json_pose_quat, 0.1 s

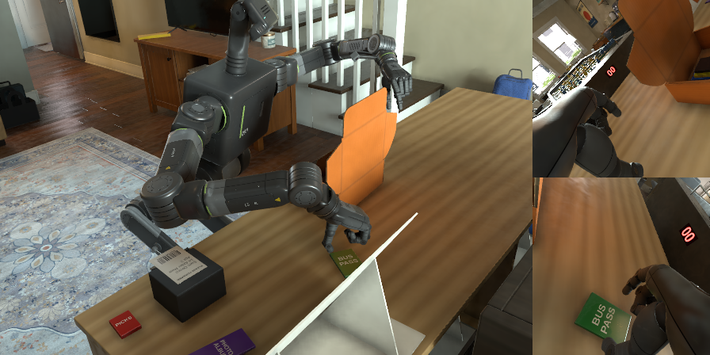R 555 -331 55, -3 4 -100, 71 71 1, 44, tips 15 6 120, 15 88 121, 6 43 74, -10 40 66, -21 40 59. L 488 262 172, 21 -26 -94, -59 74 -34, 49, tips 15 -3 125, 15 -90 125, 6 -44 74, -10 -40 66, -22 -39 59. Base. Camera 860 -1185 728, -45 76 -48, 88 48 -6
{"right": {"position": [0.555, -0.331, 0.055], "rotation": [0.022, -0.383, -0.924, -0.013], "gripper": 0.044, "thumb": [0.015, 0.006, 0.120], "index": [0.015, 0.088, 0.121], "middle": [0.006, 0.043, 0.074], "ring": [-0.010, 0.040, 0.066], "little": [-0.021, 0.040, 0.059]}, "left": {"position": [0.488, 0.262, 0.172], "rotation": [0.058, -0.326, 0.930, -0.162], "gripper": 0.049, "thumb": [0.015, -0.003, 0.125], "index": [0.015, -0.090, 0.125], "middle": [0.006, -0.044, 0.074], "ring": [-0.010, -0.040, 0.066], "little": [-0.022, -0.039, 0.059]}, "base": [0.000, 0.000, 0.000]}

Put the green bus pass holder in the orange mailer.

{"right": {"position": [0.556, -0.332, 0.031], "rotation": [0.021, -0.382, -0.924, -0.013], "thumb": [0.015, 0.006, 0.121], "index": [0.015, 0.087, 0.121], "middle": [0.006, 0.044, 0.074]}, "left": {"ring": [-0.010, -0.040, 0.067], "little": [-0.021, -0.039, 0.060]}}
